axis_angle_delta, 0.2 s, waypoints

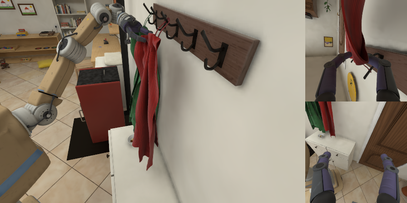R 331 -226 1498, 46 75 -47, 88 -46 12, 126, tips 0 -74 146, 0 74 147. L 334 611 1730, 90 -36 -24, 34 93 -12, 19, tips 0 18 145, 0 -18 146. Camera 659 78 1900, -39 70 -60, 87 50 2

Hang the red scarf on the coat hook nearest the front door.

right position: 0.0 0.0 0.0; rotation: 0.71 -0.69 0.14 0.1
left position: -1.3 -1.5 2.6; rotation: -0.71 0.50 -0.49 1.0; gripper: 0.4; thumb: 0.0 -3.0 -1.6; index: 0.0 4.3 -2.7
